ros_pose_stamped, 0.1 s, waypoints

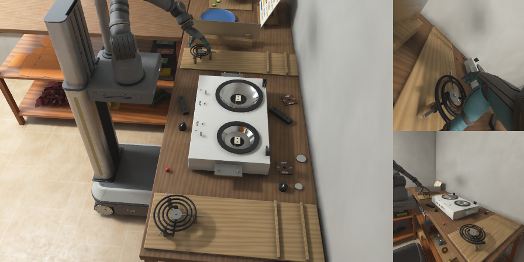R 354 266 64, 9 -16 -98, 82 -55 16, 81, tips 13 -23 96, 18 101 97, 4 102 97. Base. Camera 481 -1247 1140, -6 67 -74, 100 9 0
pose: {position: {x: 0.3537, y: 0.2660, z: 0.0644}, orientation: {x: 0.880, y: 0.466, z: 0.003, w: 0.091}}
gripper: {position: 0.0806}
thumb: {thumb_x: 0.0129, thumb_y: -0.0228, thumb_z: 0.0963}
index: {index_x: 0.0178, index_y: 0.1014, index_z: 0.0965}
middle: {middle_x: 0.0036, middle_y: 0.1024, middle_z: 0.0971}
base: {forward: 0.0000, left: 0.0000, turn_left: 0.000}

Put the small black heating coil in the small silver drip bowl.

pose: {position: {x: 0.3611, y: 0.2651, z: 0.0565}, orientation: {x: 0.879, y: 0.477, z: -0.002, w: -0.003}}
thumb: {thumb_x: 0.0132, thumb_y: -0.0237, thumb_z: 0.0954}
index: {index_x: 0.0178, index_y: 0.1021, index_z: 0.0962}
middle: {middle_x: 0.0037, middle_y: 0.1030, middle_z: 0.0970}
base: {forward: 0.0000, left: 0.0001, turn_left: 0.000}
